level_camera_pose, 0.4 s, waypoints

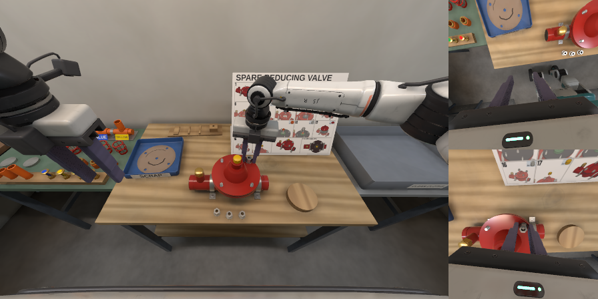R 93 437 349, 0 100 0, 98 0 -19, 27. L -270 286 180, 0 100 0, 100 0 0, 55. Base. Head 0 48. Camera 564, 0 74 67, 100 0 0
R523609337500600500598500481027 L433572295500600500600500500055 B500500500 E500500

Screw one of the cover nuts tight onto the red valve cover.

R523609337500600500595500532027
